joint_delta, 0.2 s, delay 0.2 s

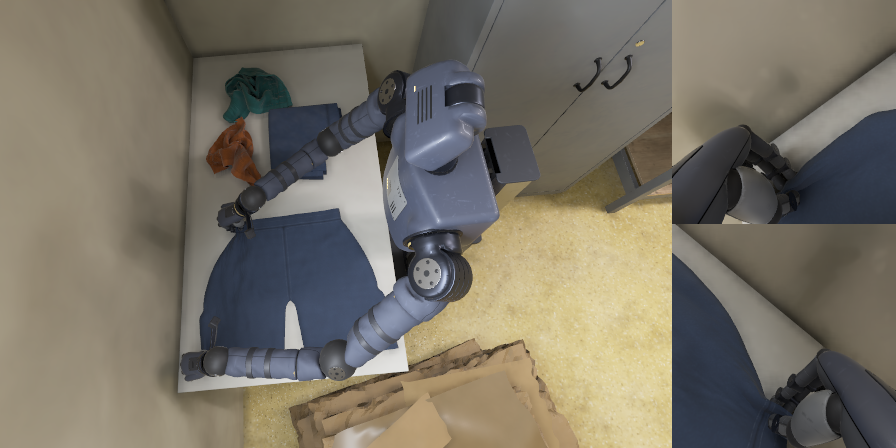R joints 31 13 -41 83 6 -70 41, 605 -87 817, 0 0 -100, 100 0 0, 4, tips 14 33 125, 22 53 126, 4 52 127, -12 51 122, -28 54 110. L joints 47 28 -40 50 39 -47 11, 710 323 816, 0 0 -100, -100 0 0, 9, tips 15 -32 124, 21 -57 126, 4 -54 127, -12 -53 122, -28 -54 110. Torso joints 746. Base. Camera 284 362 2025, -2 -33 -94, -99 11 -2

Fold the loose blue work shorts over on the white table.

R495501498499498501501496t507547473i496471486m502484491r500496500l500495500 L496501500500499502501491t500499500i500511499m500504499r500506500l500504500 B500500500
